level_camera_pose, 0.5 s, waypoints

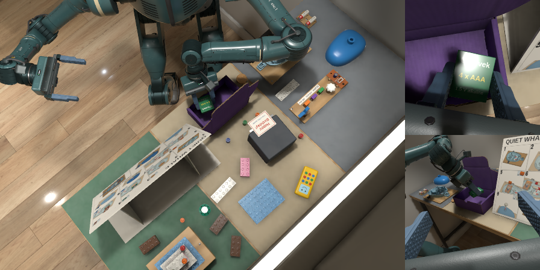R -430 935 447, 99 10 -10, -10 2 -99, 110. L -51 1096 428, 15 90 -41, -94 0 -34, 45. Base. Camera 1190, -5 96 27, 100 5 0
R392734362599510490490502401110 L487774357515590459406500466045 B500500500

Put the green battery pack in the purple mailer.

L490789355515590459406500466035
